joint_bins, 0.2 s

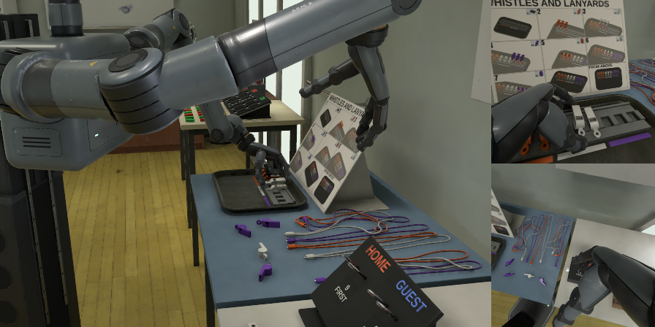R joints 80 49 -44 57 -88 107 -152, 589 -137 385, -62 24 -75, 78 15 -61, 96, tips 17 -13 122, 29 106 123, 6 107 125, -18 107 121. L joints 63 108 -128 109 85 26 51, 404 517 34, 27 -50 -82, -89 -45 -2, 39, tips 17 -9 124, 27 -85 125, 6 -44 71, -13 -41 63. Torso joints 657. Base. Camera 597 -975 558, -18 94 -30, 98 18 -1

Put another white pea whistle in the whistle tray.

128 128 128 128 128 128 128 255 128 128 128 128 128 128 128 128 128 128 128 128 130 127 130 130 148 119 105 98 128 128 128 128 128 128 128 128 128 128 128 128 128 128 128 128
